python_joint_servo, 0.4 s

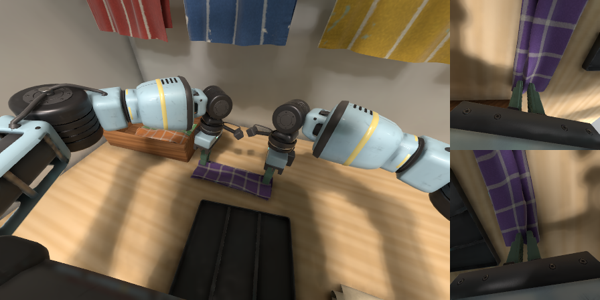R joints 116 19 -89 82 97 -89 -19, 526 -50 32, -18 9 -98, 97 -13 -19, 9. L joints 124 23 -101 78 96 -96 -44, 557 161 33, -17 19 -97, -97 13 20, 11. Torso joints 342. Base. Head 12 45. Camera 215 17 445, 69 15 -71, 21 -98 0
right.servo_j([2.031, 0.324, -1.550, 1.429, 1.687, -1.550, -0.334])
right.gripper.move(0.009)
left.servo_j([2.164, 0.395, -1.759, 1.363, 1.676, -1.668, -0.766])
left.gripper.move(0.011)
torso.move(0.342)
base.move(0.000, 0.000, 0.000)
head.move(0.211, 0.784)

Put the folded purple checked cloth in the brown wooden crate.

right.servo_j([2.042, 0.332, -1.560, 1.455, 1.633, -1.523, -0.316])
right.gripper.move(0.029)
left.servo_j([2.168, 0.409, -1.758, 1.393, 1.629, -1.624, -0.745])
left.gripper.move(0.028)
head.move(0.209, 0.786)
